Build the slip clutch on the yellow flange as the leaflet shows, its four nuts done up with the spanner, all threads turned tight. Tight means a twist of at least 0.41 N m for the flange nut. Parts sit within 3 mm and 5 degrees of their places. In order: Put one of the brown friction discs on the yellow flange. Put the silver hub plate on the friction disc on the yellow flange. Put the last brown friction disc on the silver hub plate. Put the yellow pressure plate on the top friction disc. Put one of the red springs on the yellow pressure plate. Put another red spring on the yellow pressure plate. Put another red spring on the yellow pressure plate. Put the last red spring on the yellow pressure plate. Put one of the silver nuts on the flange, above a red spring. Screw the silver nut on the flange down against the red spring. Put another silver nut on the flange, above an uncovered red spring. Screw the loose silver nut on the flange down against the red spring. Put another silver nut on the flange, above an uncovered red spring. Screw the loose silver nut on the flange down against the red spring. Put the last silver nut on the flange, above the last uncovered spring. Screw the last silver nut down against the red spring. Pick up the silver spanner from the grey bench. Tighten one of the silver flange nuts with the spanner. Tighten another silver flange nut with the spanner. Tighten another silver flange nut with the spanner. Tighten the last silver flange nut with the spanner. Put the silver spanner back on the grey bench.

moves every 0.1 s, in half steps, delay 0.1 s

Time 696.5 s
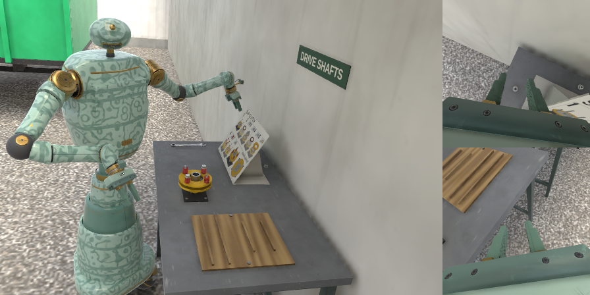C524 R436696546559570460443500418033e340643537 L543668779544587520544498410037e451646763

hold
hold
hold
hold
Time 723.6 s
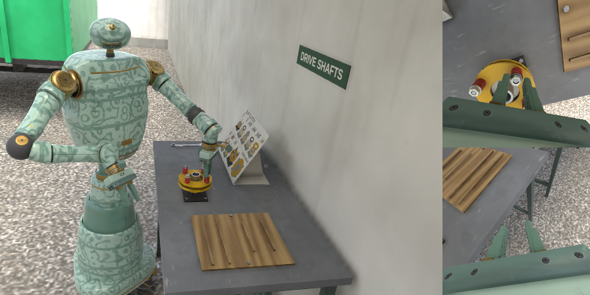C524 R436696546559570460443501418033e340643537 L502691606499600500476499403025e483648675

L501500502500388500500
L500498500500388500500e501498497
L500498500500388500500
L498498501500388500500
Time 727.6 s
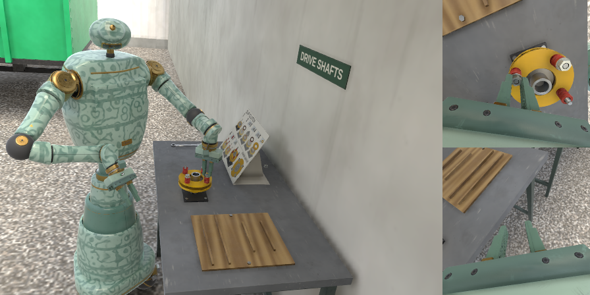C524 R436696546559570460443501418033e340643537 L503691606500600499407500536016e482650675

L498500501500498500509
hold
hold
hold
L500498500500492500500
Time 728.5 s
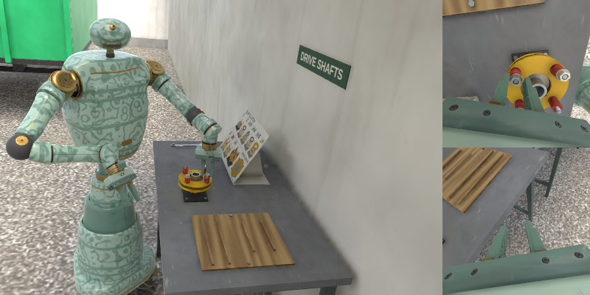C524 R436696546559570460443501418033e340643537 L503691606500600499400500502025e482650675

L498500501500388500500
L500498500500388500500
L500498500502388499500
L498500501502388499500
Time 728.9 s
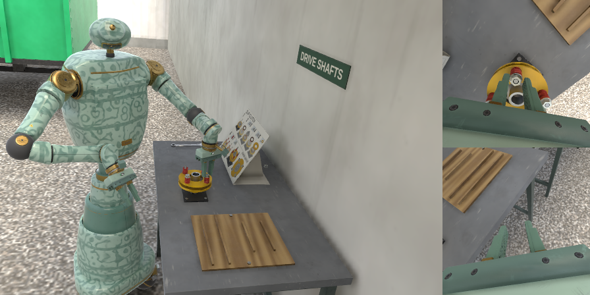C524 R436696546559570460443501418033e340643537 L503691606499600499431499428025e483649675

L498500501500388500500e500500500
L501498502500388500500
L500498500500388500500
L500500500500390500500
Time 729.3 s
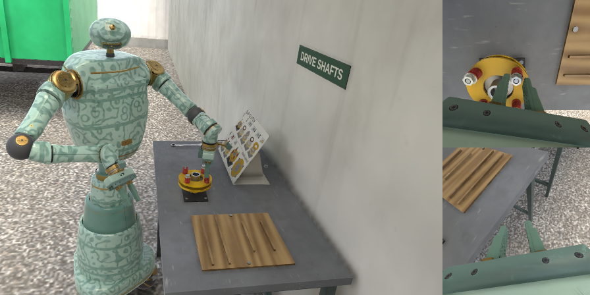C524 R436696546559570460443501418033e340643537 L502691606499600499508499400025e483648675

L498500501500388500500
L498498501500388500500e501500502
L500498500502388499500
L500500500502388499500
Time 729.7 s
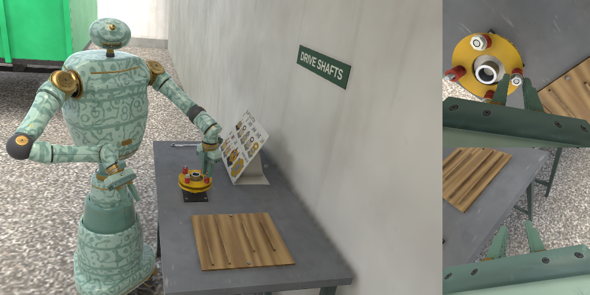C524 R436696546559570460443501418033e340643537 L502691606499600499579500439025e484647676

L500500500500388500500
L498500501500388500500
L499498503500390500500
L500498500500396500500
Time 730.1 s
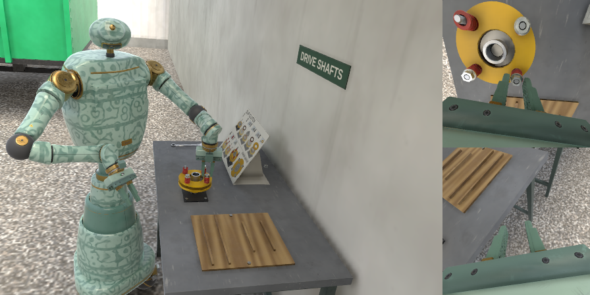C524 R436696546559570460443501418033e340643537 L502692606499600500598501518025e485646676

L500498500500436500500e498502501
L498500501500478500488
L498500501500496500500
hold
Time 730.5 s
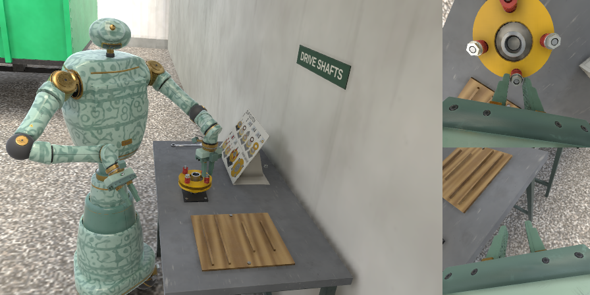C524 R436696546559570460443501418033e340643537 L502692606499600499578501563023e485646676

hold
L500498500500508500500
L500498500500548500500
L500498500500592500500
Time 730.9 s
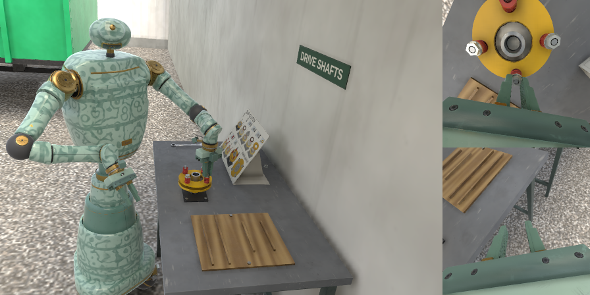C524 R436696546559570460443501418033e340643537 L503692606499600500579501561016e485646676

L500498500498610501500
L500498500498616501500
L500498500500616500500
L498498501500614500500
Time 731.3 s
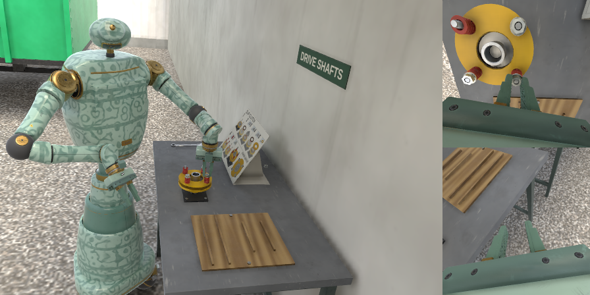C524 R436696546559570460443501418033e340643537 L503692606499600499600501490016e485646676

L497498499500614500500e492508496
L497498499500614500500
L497498499500616500500
L497498499498616501500
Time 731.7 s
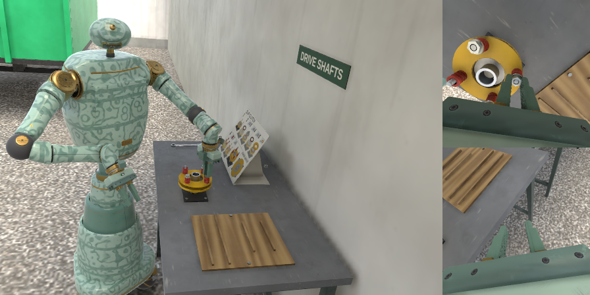C524 R437696546559570460443500418033e340643537 L503692606500600500558500418016e484648676

L498498501498614501500
L498498501500614500500
L498498501500616500500e492508496
L498498501500616500500
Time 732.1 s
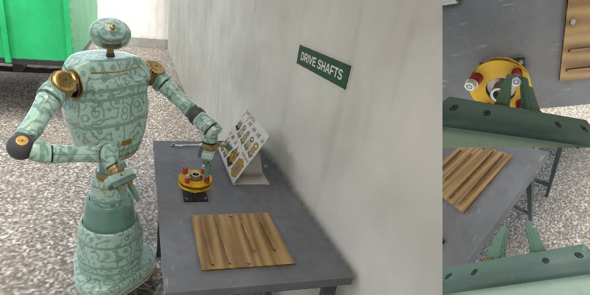C524 R437696546559570460443501418033e340643537 L503692606500600499475499403016e483648676

L498498501500614500500
L498498501500614500500
L498498501501616502500
L498498501501606502500
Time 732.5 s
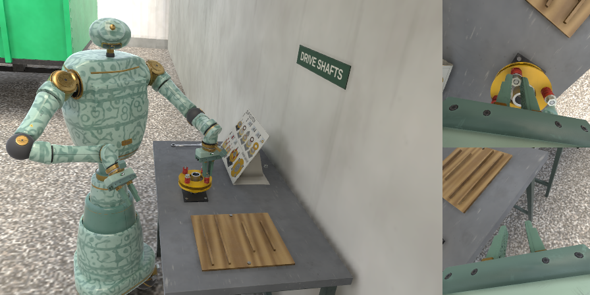C524 R436696546559570460443501418033e340643537 L503692606500600499410499456016e482649675

L498498501500566500500
L498498501500526500500
hold
hold
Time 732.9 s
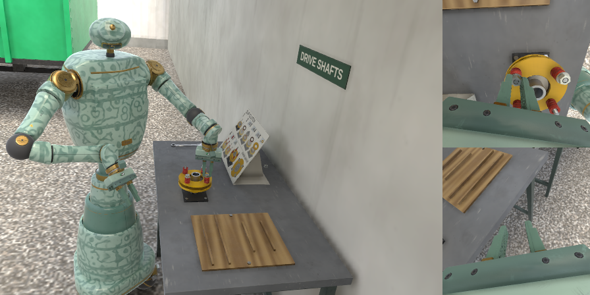C524 R437696546559570460443501418033e340643537 L503692606500600500400500506016e482649675

L498498501500498500509
hold
hold
hold
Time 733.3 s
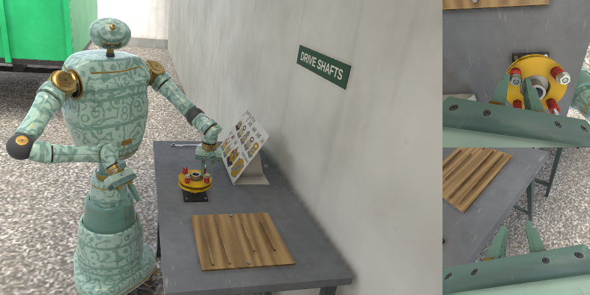C524 R436696546559570460443501418033e340643537 L502692606500600499400500506025e482649675

L500496500
L501476502
L500456507497496499500
L503456522496490501500e517494527
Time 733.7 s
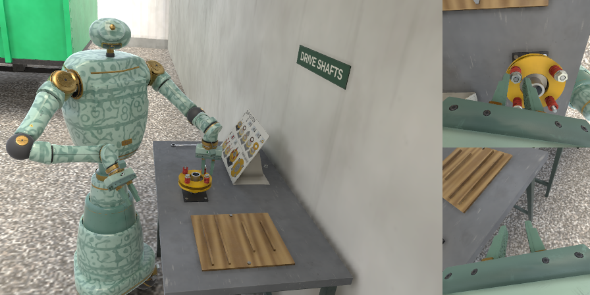C524 R436696546559570460443501418033e340643537 L503688606500600499400500505025e483648675

L507464542493484500500
L510472571491480501500
L514478595488476501512
L514484609488474501500
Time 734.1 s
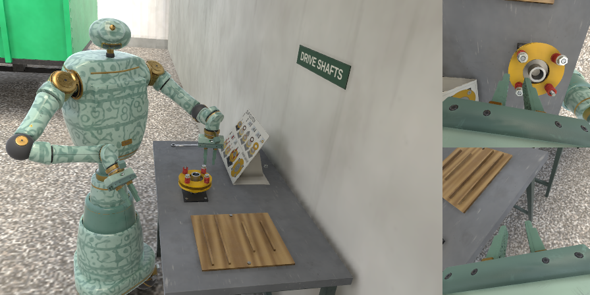C524 R436696546559570460443501418033e340643537 L504681618501600493400500493025e487648686

L513488615490474500500
L512492613490474500500e490500626
L511494614489474498500e478498627
L509496615489474498500e470488630
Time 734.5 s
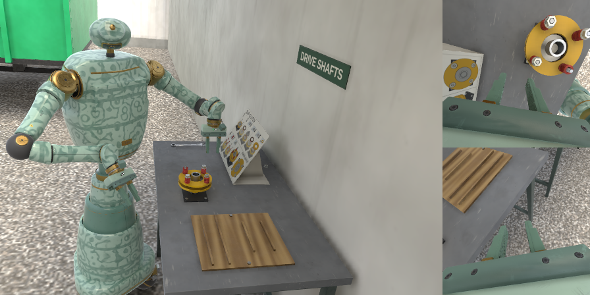C524 R436696546559570460443501418033e340643537 L507678642504599484404500474037e488648713

L510498617491472497500e461474631
L509498615491472497500e453462629
L507498612489474495500
L503498595492476496500
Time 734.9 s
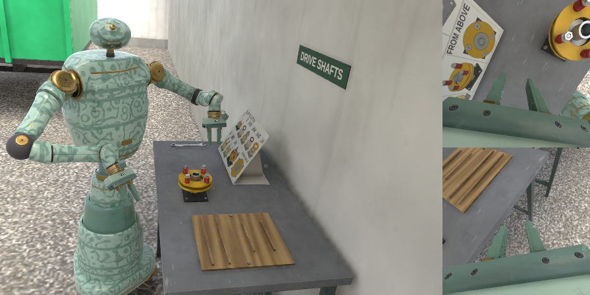C524 R436696546559570460443501418033e340643537 L508678667511597477411499454037e479643742

L500496578492480496500e450450578
L500498570494482495500e435500554
L500498585494478495500e407546545
L499498605491472494500e379566540
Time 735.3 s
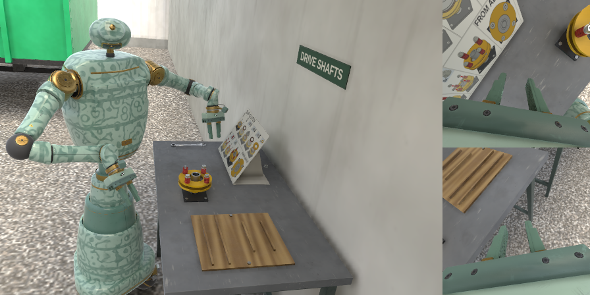C524 R436696546559570460443501418033e340643537 L509677684518595473419499441037e466635760

L498498618492468491500e368566528
L494498621492466488500
L491498621492462488500
L488498620492460488500
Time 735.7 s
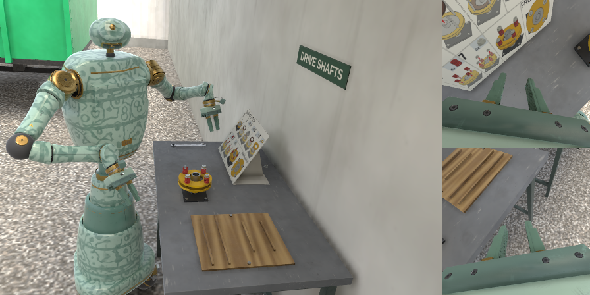C524 R436696546559570460443501418033e340643537 L508676709532590472435499424037e439649766

L486498617493458486500
L481498610491458484500e395544461
L480500594493458483500e412546449
L484504572494458485500
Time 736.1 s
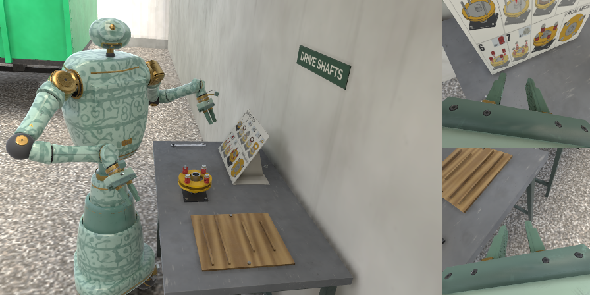C524 R436696546559570460443501418033e340643537 L504675733550584479461500408037e415657761

L490506541496472488500
L496506515499488496500
hold
hold
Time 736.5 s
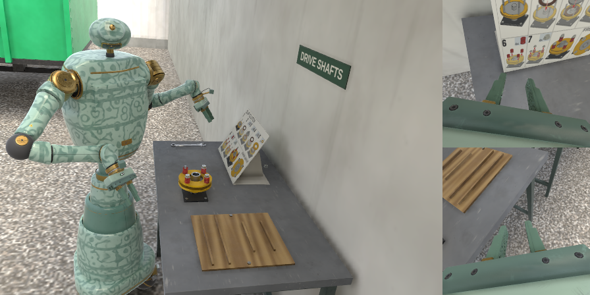C524 R436696546559570460443501418033e340643537 L502675741558580486477500403037e405662753

hold
hold
L499500498
L499500498
L499500498
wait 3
B496501497
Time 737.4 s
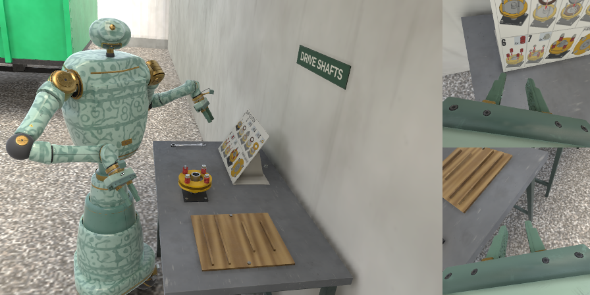C524 R436696546559570460443501418033e340643537 L502676740558580486477500403037e405663753

B487503491
B475506483
B464509476
B455511469
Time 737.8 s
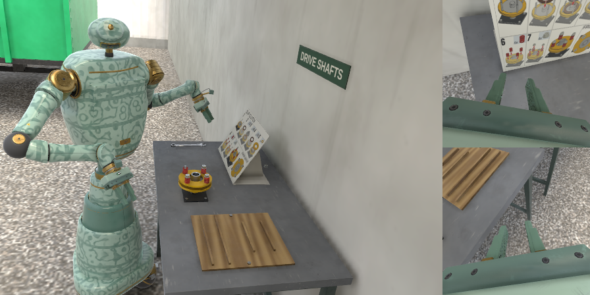C524 R430697548557571459441501419033e334643543 L501676741558580485475500403037e404663757

B448513464
B443515460
B441516459
B441515459
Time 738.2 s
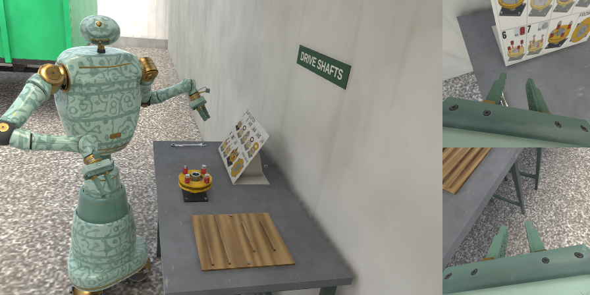C524 R404696561553571453433501426033e308643566 L495676746556580479465500407037e401663772

B444514461
B449513465
B456511470
B465509476
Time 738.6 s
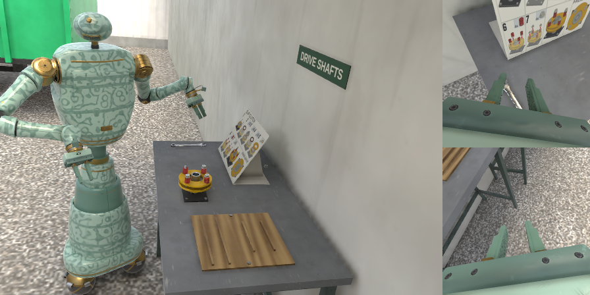C524 R377696580547570447425501434033e282643595 L489675752553580472454500411037e398663788

B476506483
B487503491
L502500496500500500500 B494502496
B493504495
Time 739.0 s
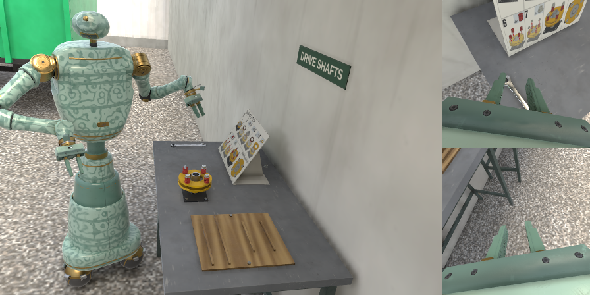C524 R365696589544570444421500439033e272643609 L487676755551580469449500414037e398663796

B485507489
B477511483
B470515478
B464518473
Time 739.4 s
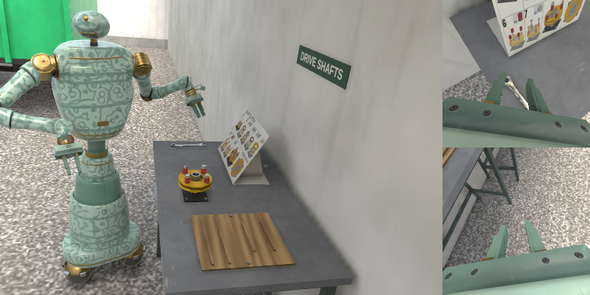C524 R361696594542571443419501441033e267643618 L487676756550580468446500416037e399663801

B460520470
B457522468
B456524467
B455524466
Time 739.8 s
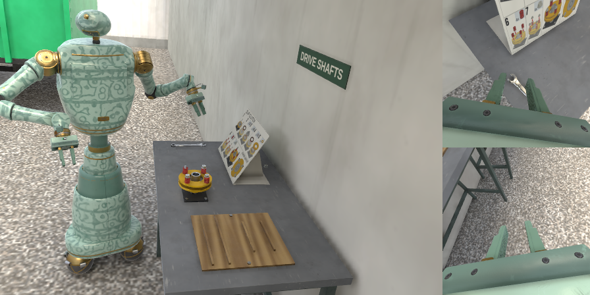C524 R348696613537570439414501448033e257643644 L488676763547580464439500421037e404663815

B455523466
B457522468
B461520471
B466517475
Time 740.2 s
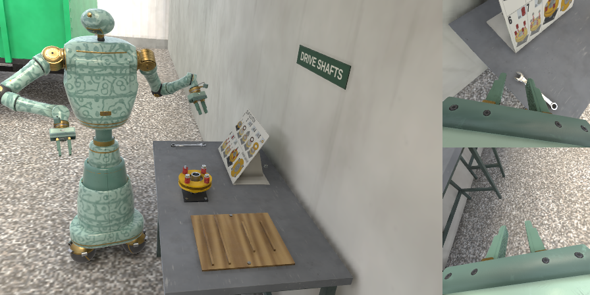C524 R335696635531570436410501457033e247643675 L489676770544580459431500427037e412663830

L501500497 B472514479
B478511484
B486507489
B494503495
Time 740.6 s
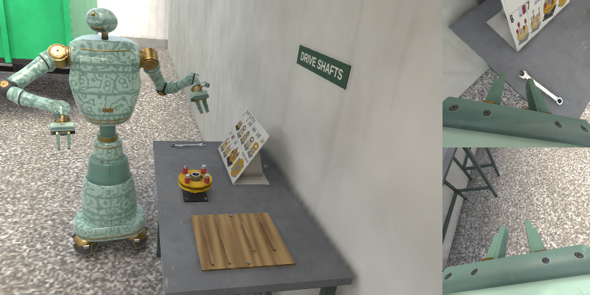C524 R328696650526570434407500463033e243643696 L491676775541580456427500432037e417663839

B497503497
B495506495
B490511490
B485516485
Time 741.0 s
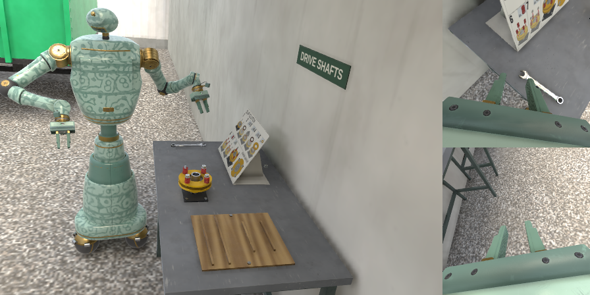C524 R326696652525571434406501465033e243643701 L491675774540580456426500433037e419663841

B481520480
B478524477
B475528474
B473531471
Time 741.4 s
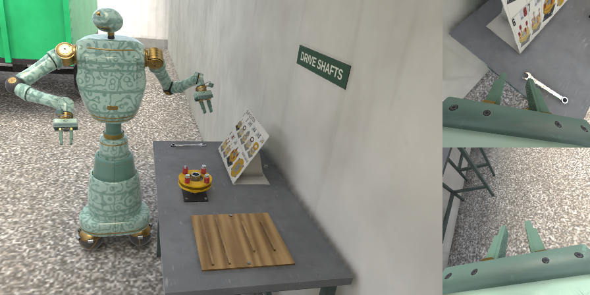C524 R325696664522570432405501470033e244643716 L497675776537580453422500437037e428663847

B471532469
B470533469
B471533469
B471533469
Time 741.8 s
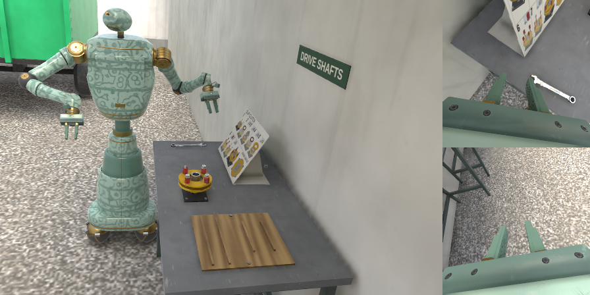C524 R324696682515570431402501479033e249643742 L506676779533580450417500445037e444663855

B472532470
B474530473
B476526475
B479522479
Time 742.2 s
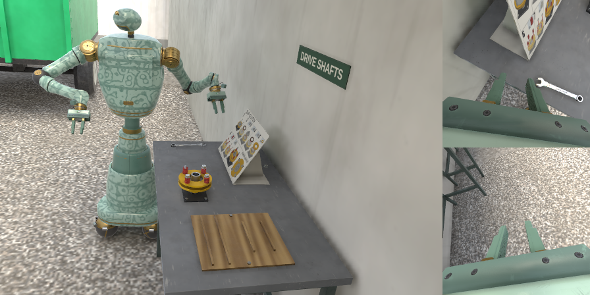C524 R325696700509570429401500488033e255643766 L515676780528580447412500452037e460663861

B483518483
B488514487
B492509491
hold
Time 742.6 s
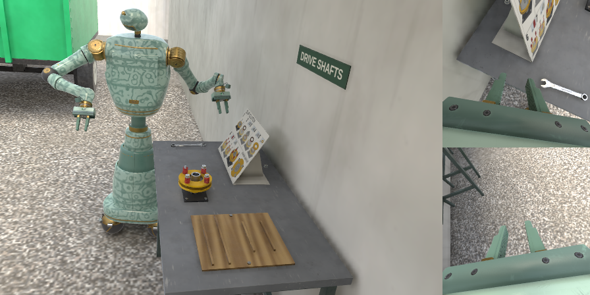C524 R327696711505570429400500493033e260643780 L520676780525580446410500457037e470663864

B498503498
B495507495
B490512489
B486517485
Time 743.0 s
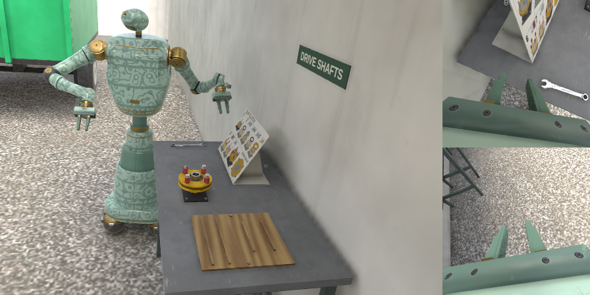C524 R327696713504571429400501495033e262643784 L521675779525580446409500459037e472663865

B483521481
B480525478
B477529475
B476532473
